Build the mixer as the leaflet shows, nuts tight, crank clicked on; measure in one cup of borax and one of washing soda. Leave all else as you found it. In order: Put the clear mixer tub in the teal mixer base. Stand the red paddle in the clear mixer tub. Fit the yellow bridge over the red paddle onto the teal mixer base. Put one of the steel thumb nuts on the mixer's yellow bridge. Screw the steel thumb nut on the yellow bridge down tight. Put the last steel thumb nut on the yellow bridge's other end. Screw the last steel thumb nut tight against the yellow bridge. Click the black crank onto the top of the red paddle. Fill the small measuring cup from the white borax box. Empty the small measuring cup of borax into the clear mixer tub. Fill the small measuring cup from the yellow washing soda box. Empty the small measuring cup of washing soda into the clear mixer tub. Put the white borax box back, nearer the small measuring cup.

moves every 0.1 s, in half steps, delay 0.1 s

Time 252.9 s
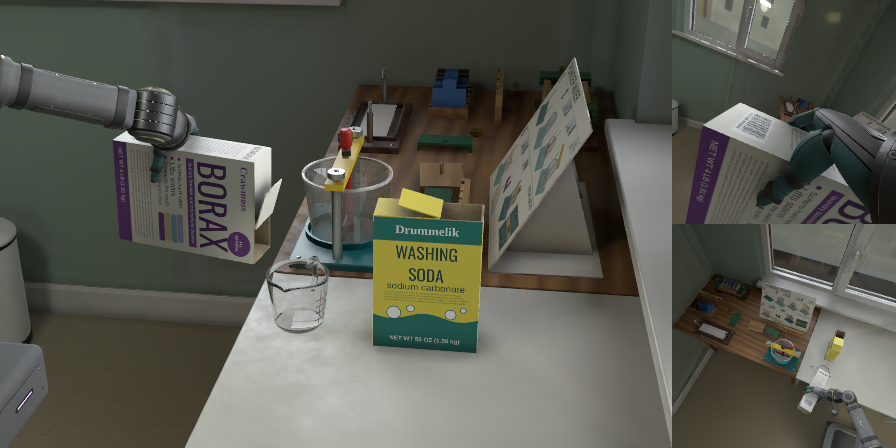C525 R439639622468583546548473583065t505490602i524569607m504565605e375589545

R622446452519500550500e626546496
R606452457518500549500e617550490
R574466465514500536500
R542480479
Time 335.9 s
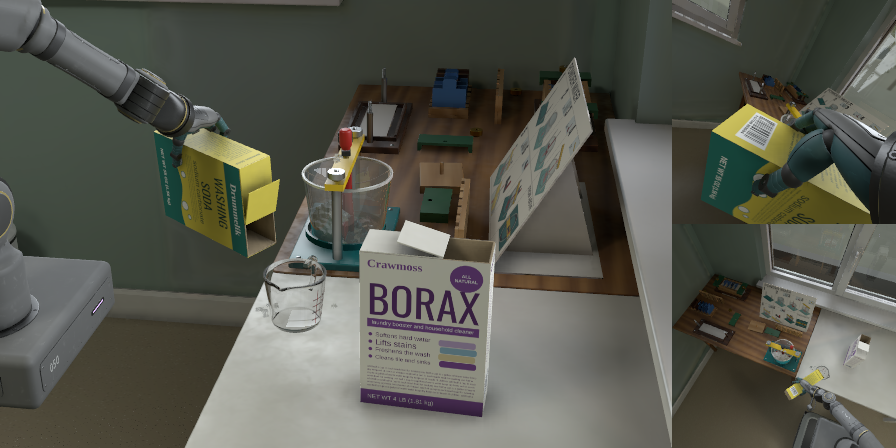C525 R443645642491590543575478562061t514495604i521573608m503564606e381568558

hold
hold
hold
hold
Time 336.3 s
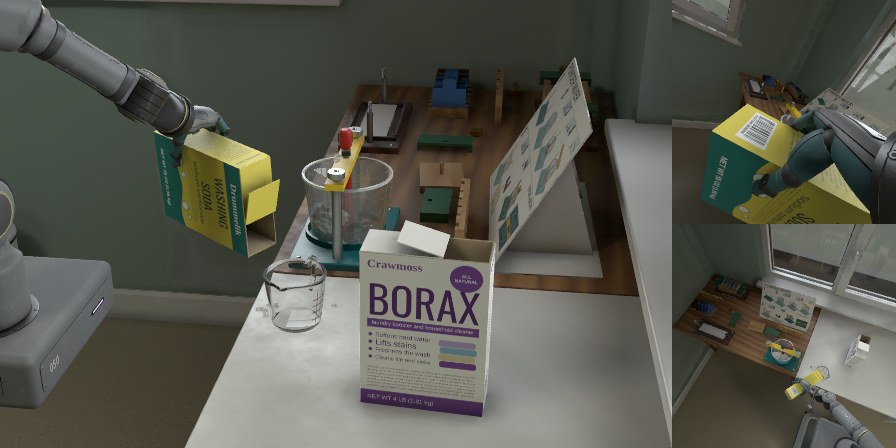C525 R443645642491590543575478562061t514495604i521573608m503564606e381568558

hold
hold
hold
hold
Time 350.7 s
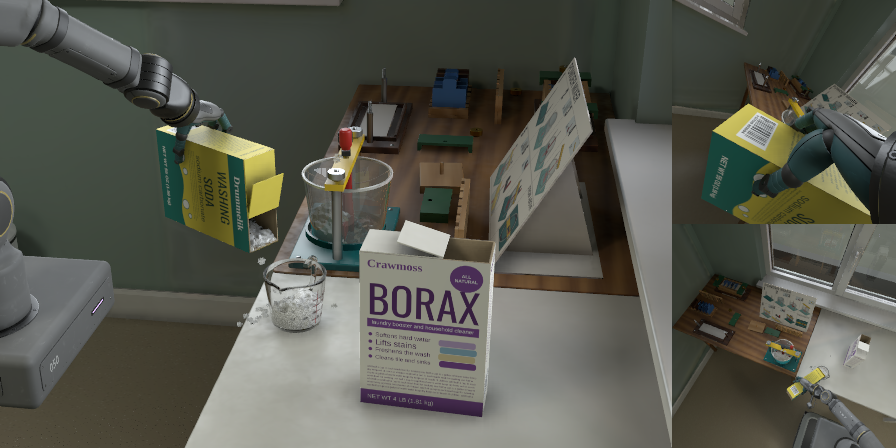C525 R444644641489594534574485566061t514495604i521573608m503564606e381568558

hold
hold
hold
hold
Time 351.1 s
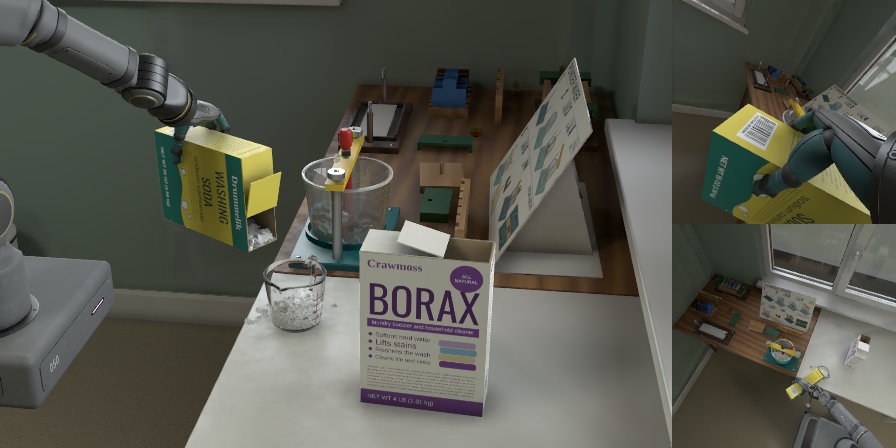C525 R443645642490594533574485566061t514495604i521573608m503564606e381568559

R503498497498500498500
hold
hold
R500498498
hold
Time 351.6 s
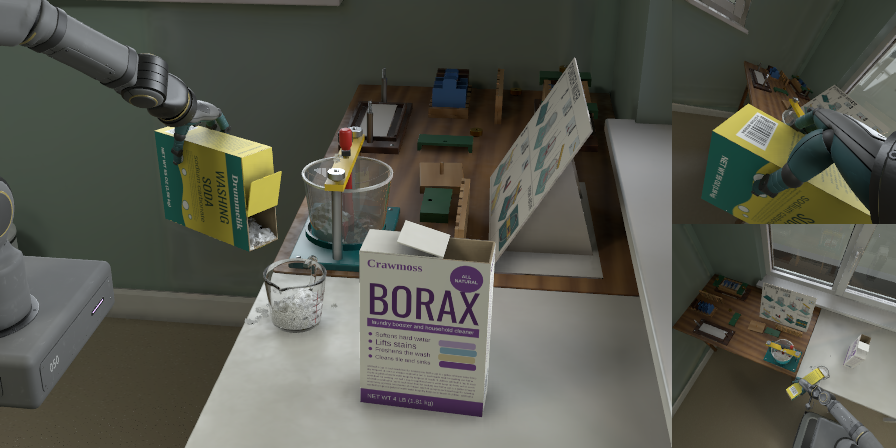C525 R443645642491594533573484566061t514495604i521573608m503564606e381568559

hold
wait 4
R522486476508500510500
R545472455518500520500
R568460436526500529500
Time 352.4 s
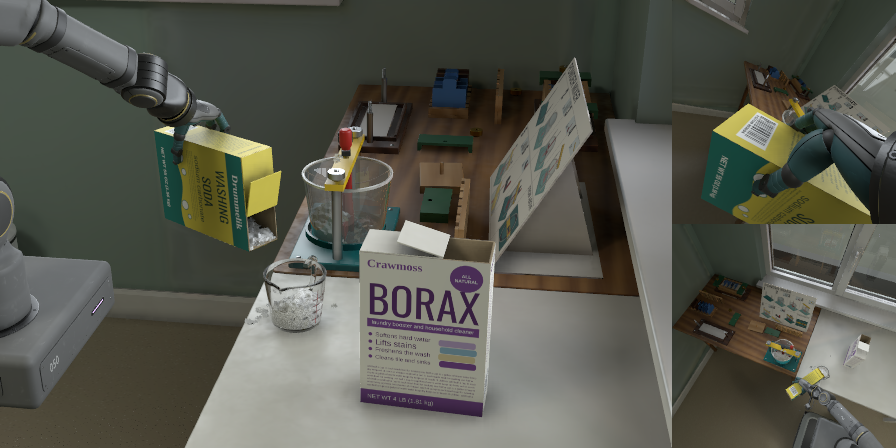C525 R444644641489593534574485566061t514495604i521573608m503564606e382568558

R576456427530500531500
R577456425532500532500
R574460427532500532500
R569462432532500532500
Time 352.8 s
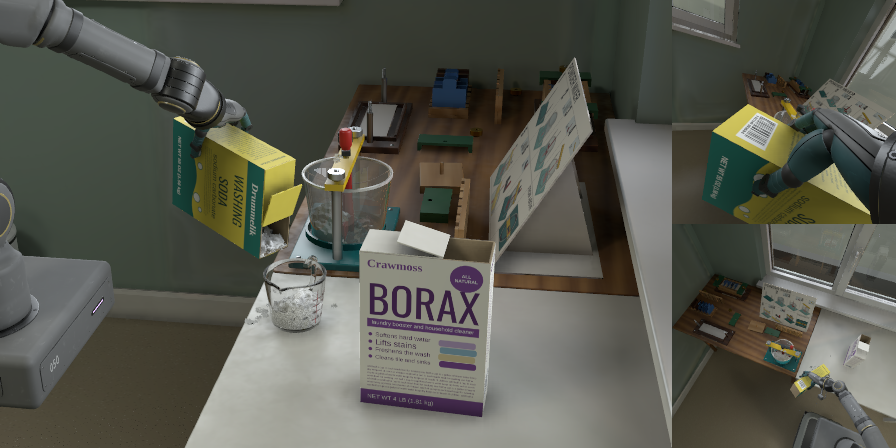C525 R455638631474584548576488564061t514495604i521573608m503564606e386568562

R566466437532500532500e558520560
R561468440531500534500e564526560
R556470445530500531500
R540478460523500524500
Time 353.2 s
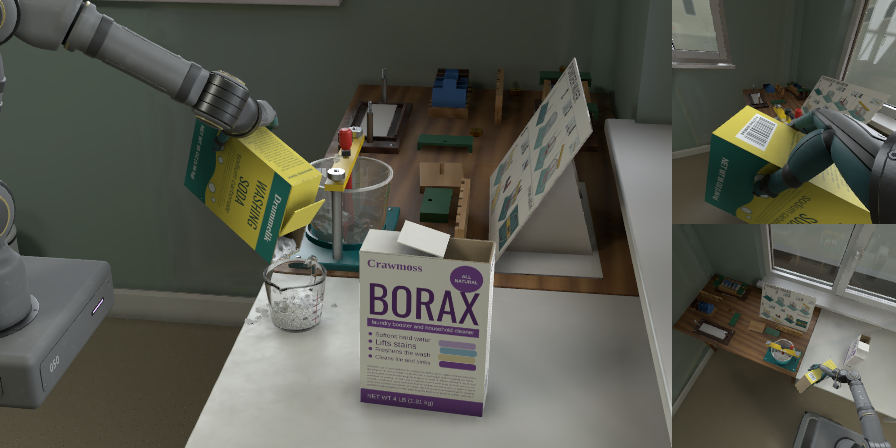C525 R464632621460569561578490562061t513495604i521573608m503564606e395571570

R522486474
hold
hold
hold
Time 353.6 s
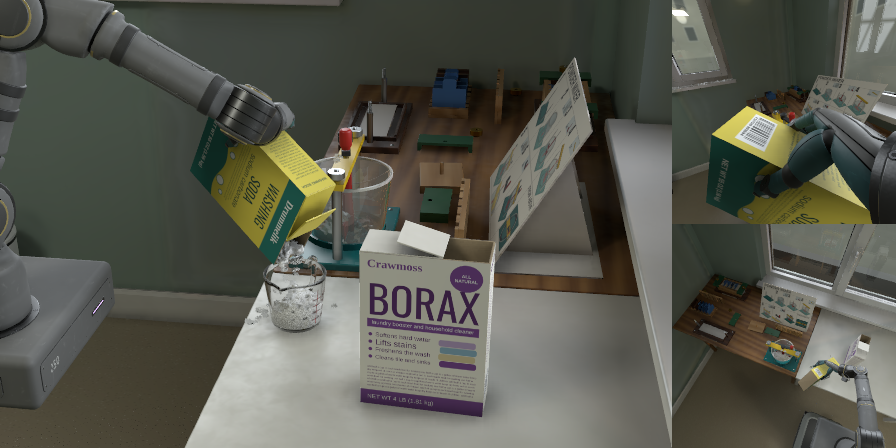C525 R468630618455561566579492561061t512495604i521573608m503564606e399573572

hold
hold
hold
hold
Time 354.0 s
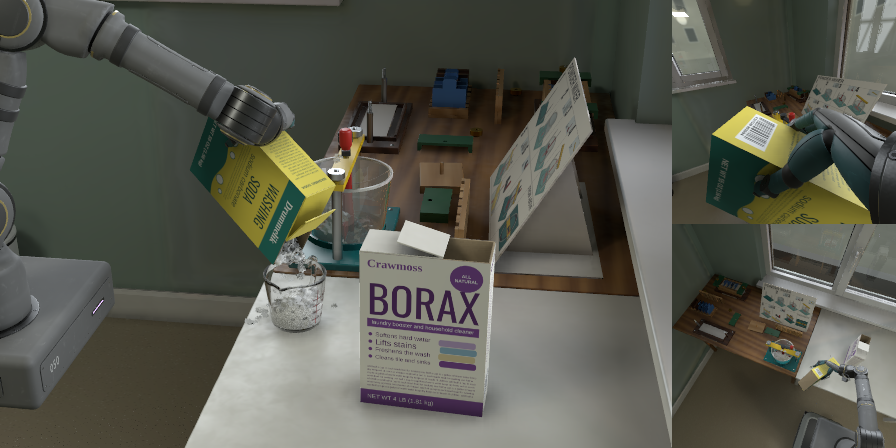C525 R468630618455560566579492561061t512495604i521573608m503564606e399573572

hold
hold
hold
hold
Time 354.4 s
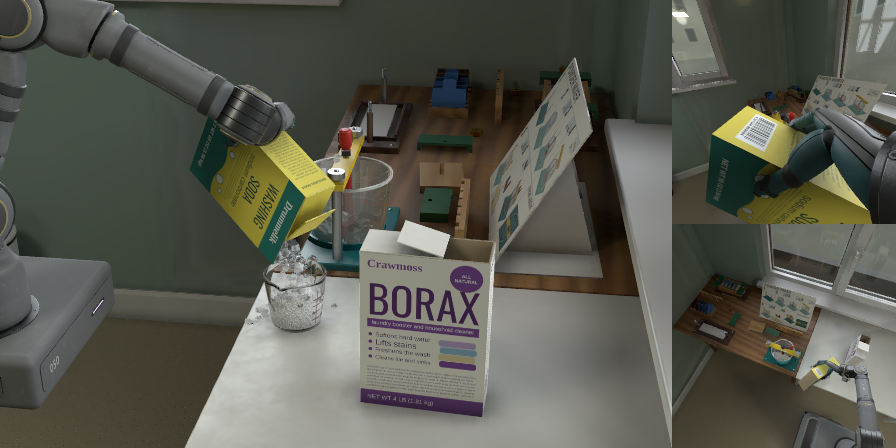C525 R468630618455560566579492561061t512495604i521573608m503564606e399573572

hold
hold
R498500502498500500500
R484506515492500492500
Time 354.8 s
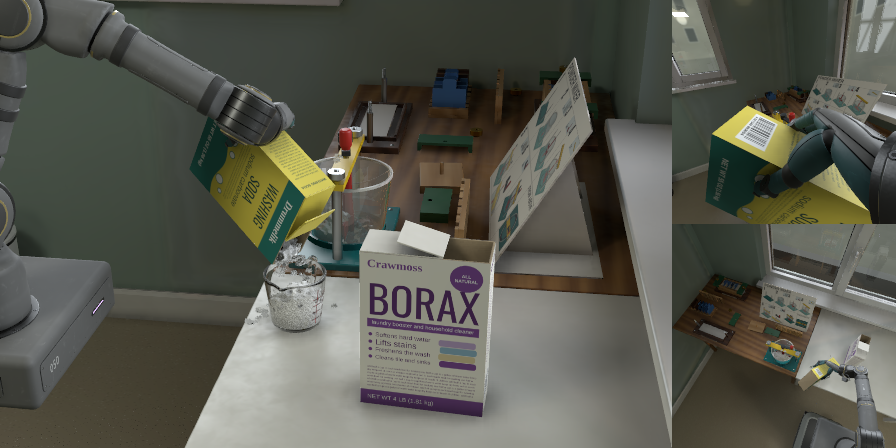C525 R468630618455560566579492561061t512495604i521573608m503564606e399573572

R466514531482500481500
R453520545475500474500
R443524551470500469500
R440528554470498469500
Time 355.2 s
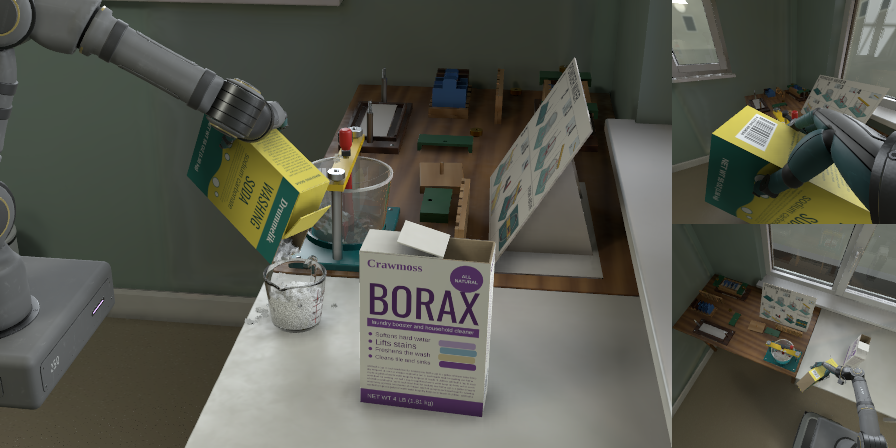C525 R464632621460568561578491562061t513495604i521573608m503564606e394571570

R436530557468498468500
R430534562468500468500
R427534567469500466500
R427536567471500467500
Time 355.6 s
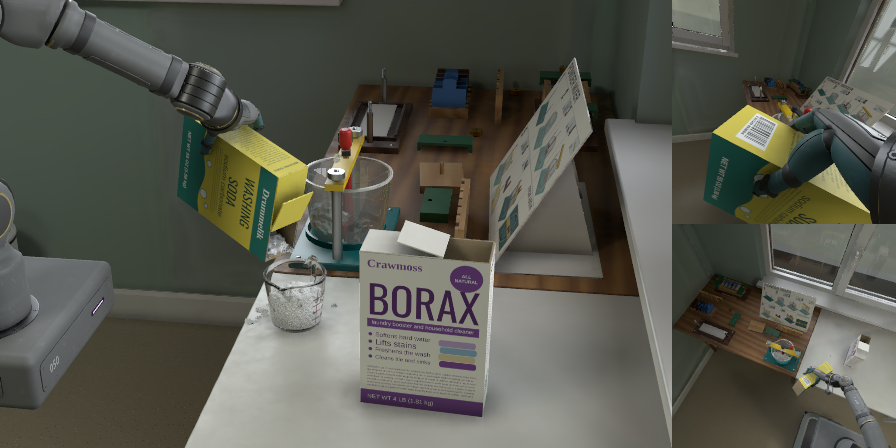C525 R454638631474584547576488564061t513495604i521573608m503564606e384568560

R432534563474500469500
R450526546481500477500
R469516530487500485500
R485506513
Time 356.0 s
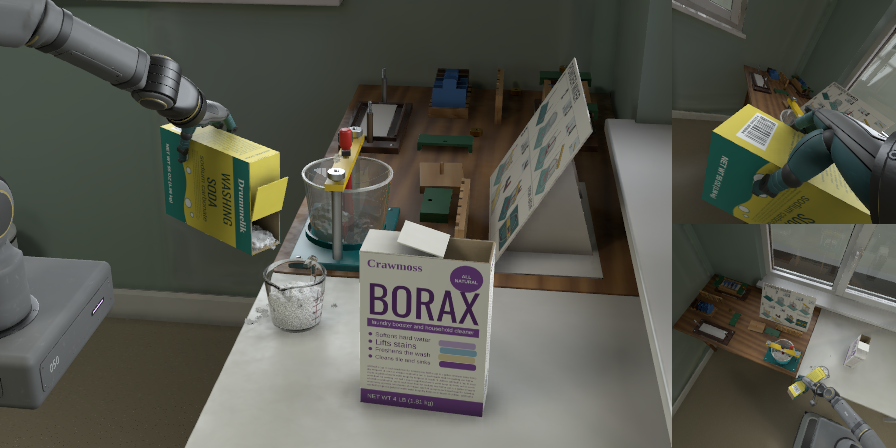C525 R445643640486592536574486566061t514495604i521573608m503564606e382568558

hold
hold
hold
hold
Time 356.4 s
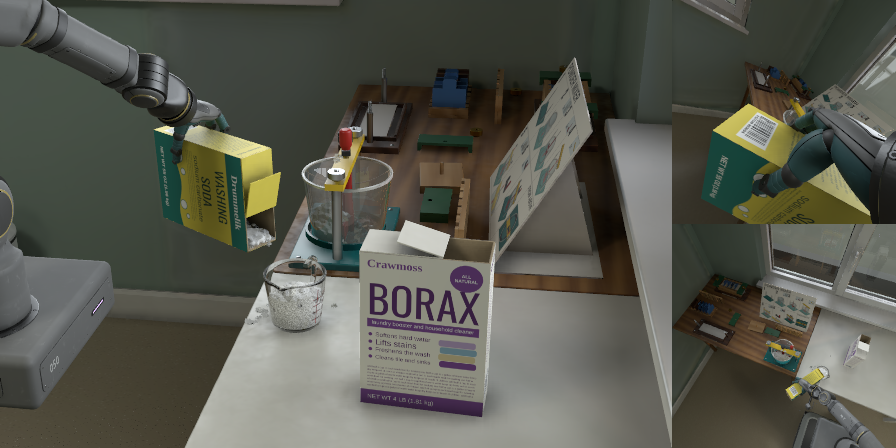C525 R443644642489594533573485566061t514495604i521573608m503564606e382568558

hold
hold
hold
R522492474496490491500
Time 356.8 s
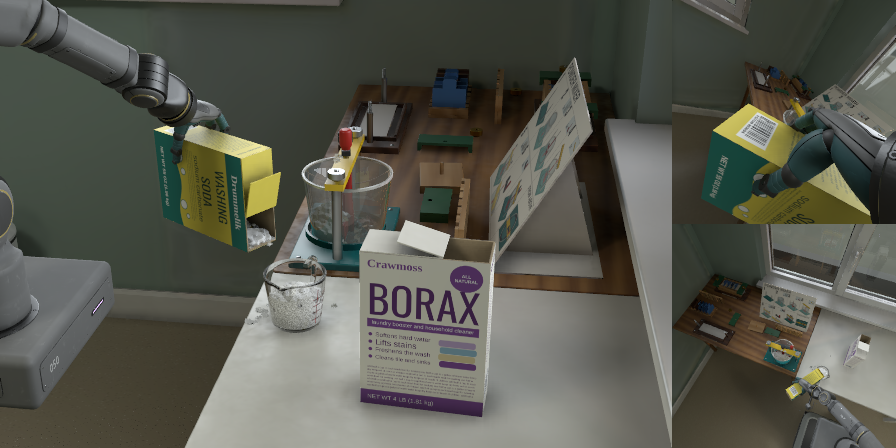C525 R443644642489594533574485566061t514495604i521573608m503564606e382568558

R544486453492482482500
R563478432488474473500
R568476425486470470500
R569476423485468468500
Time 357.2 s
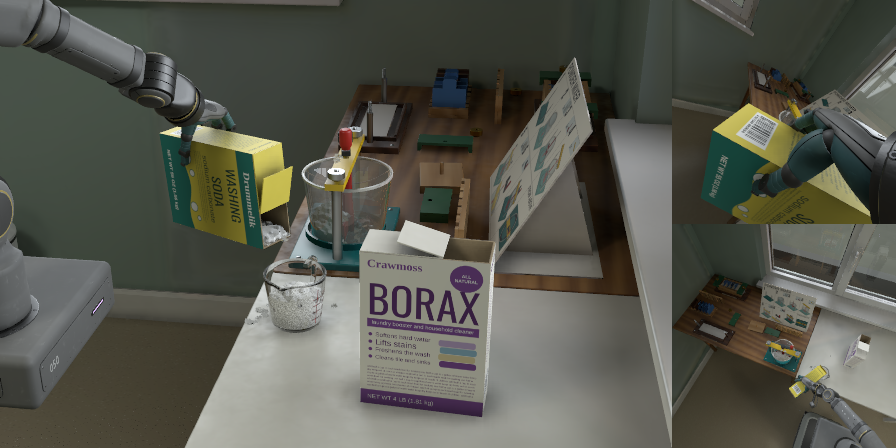C525 R448643637494595530568482572061t514495604i521573608m503564606e382568557

R571474424485468468500
R571476422485470468500
R571474422486470470500
R569476421486470470500
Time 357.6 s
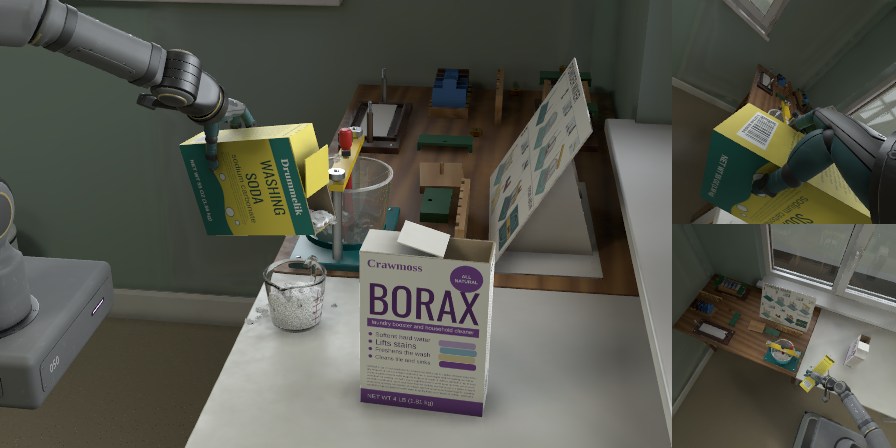C525 R460639623507597521549478584061t515495604i521573608m503564606e383568557

R569476421486468470500
R569476421487468468500
R569476421487470468500
R571476422485470468500
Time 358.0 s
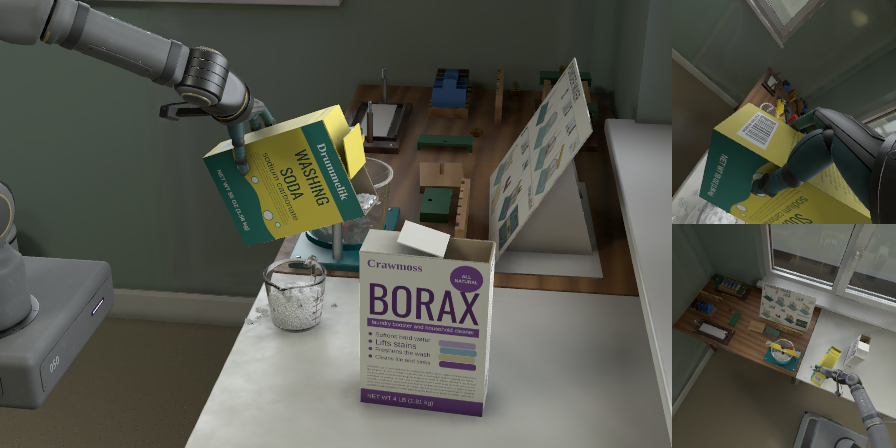C525 R471635611519597517530478593061t515495604i521573608m503564606e387568561

R571478424485470468500e541512544
R578490428487472468500e554518551
R583504435489476469500
R585524450490482471500
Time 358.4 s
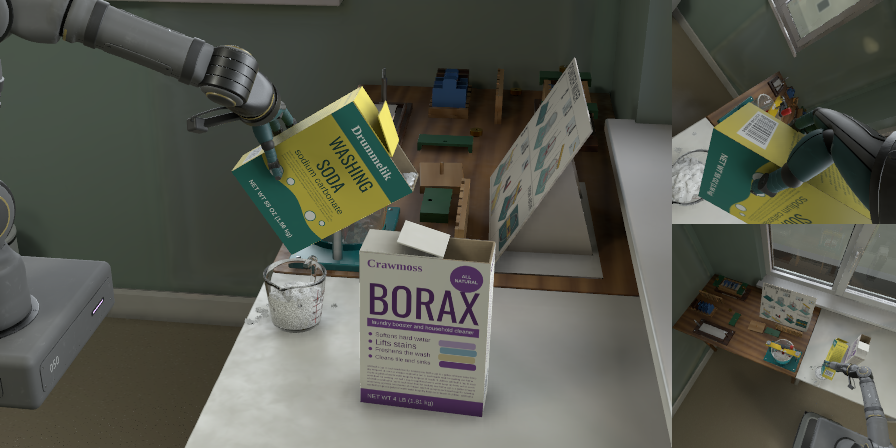C525 R481633601531594514514481597061t515495604i520573608m503564606e392570566

R584542464494488474500
R581556479495494476500
R579562485497498479500
R576566491498500481500
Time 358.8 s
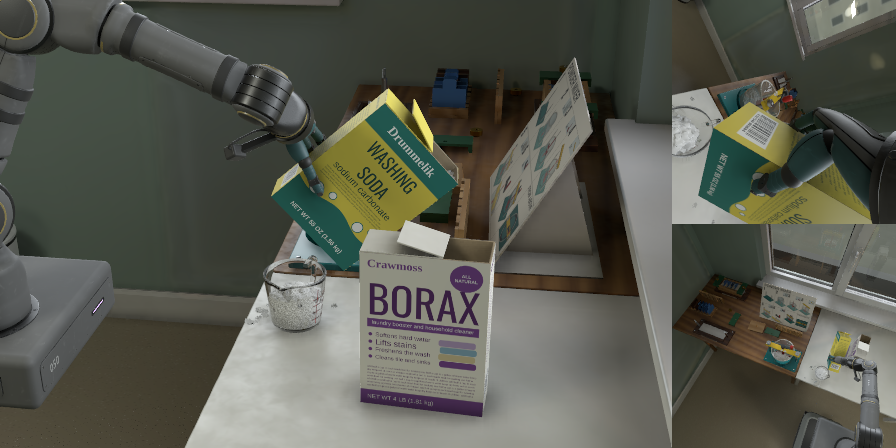C525 R495638594542590513503484599061t516495604i520573608m503564606e403575573

R576566491498500481500
R576568493500500482500
R576566493500500482500
R572562492500502482500
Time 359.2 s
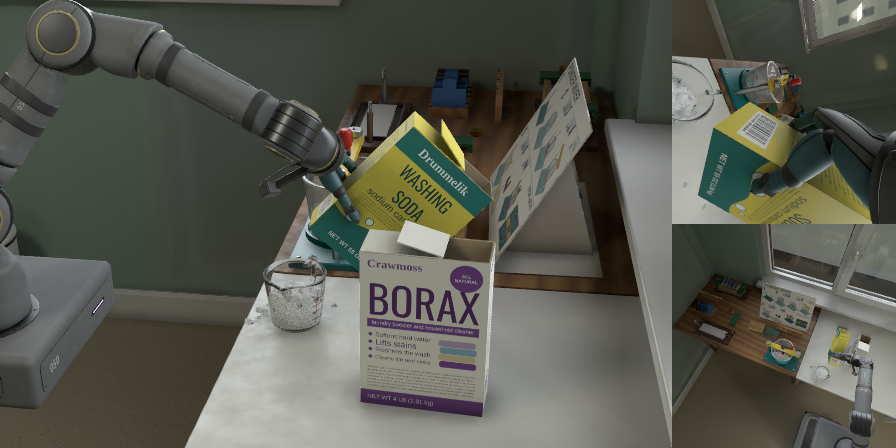C525 R508649593551585513501485599061t516495604i520573608m503564606e417585577

R565558492498502483500
R551542493499502487500
R532526495
R517512498499500494500
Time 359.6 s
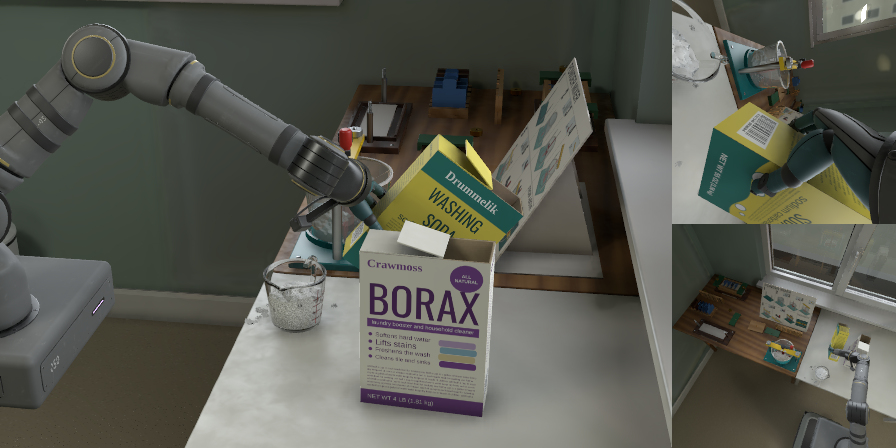C525 R518658592557581512500485599061t516495604i520573608m503564606e423591577

hold
hold
hold
hold
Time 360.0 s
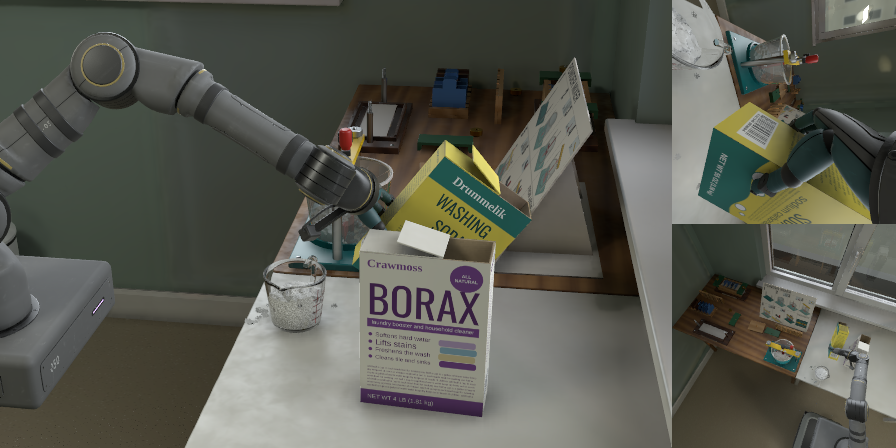C525 R520660592559580512500486599061t516495604i520573608m503564606e425593577

hold
hold
R498494500
hold
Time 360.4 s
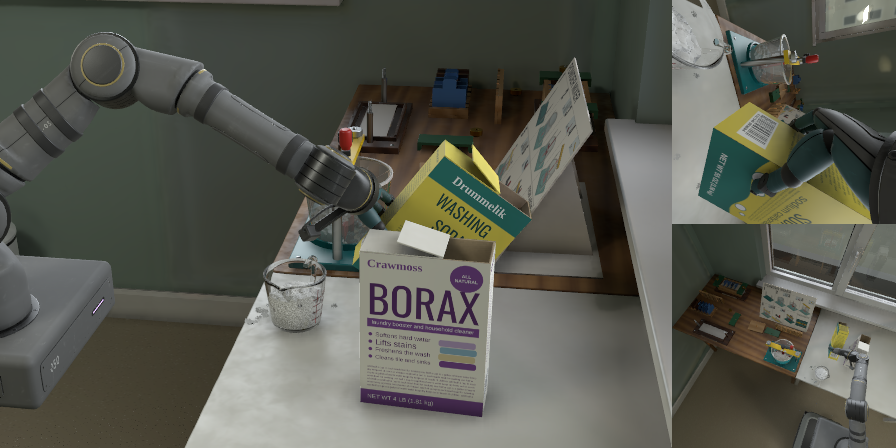C525 R520659592559580512500486599061t516495604i520573608m503564606e425593577

hold
hold
R498498498
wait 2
R494514499499500494500
